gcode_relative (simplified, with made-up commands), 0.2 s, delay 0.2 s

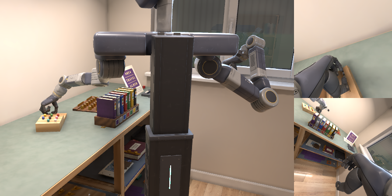R 323 -415 290, 14 0 -99, 78 62 11, 50, tips 15 14 124, 21 79 125, 4 79 125, -13 80 122, -27 82 109. L 586 576 19, 0 0 -100, -1 -100 0, 9, tips 18 -30 106, 18 -64 108, 6 -43 69, -10 -40 61, -21 -40 56. Base. Camera -1059 224 590, 95 -14 -28, -14 -99 2

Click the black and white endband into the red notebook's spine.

T1 G91 G1 X0.0 Y0.0 Z0.0 A0.0 B0.0 C0.0 S49.9
T2 G91 G1 X0.4 Y-0.1 Z2.8 A0.0 B0.0 C0.0 S0.0
T2 M100 (middle) 1.0 0.0 -1.4
T2 M100 (little) -0.5 -1.0 -1.0
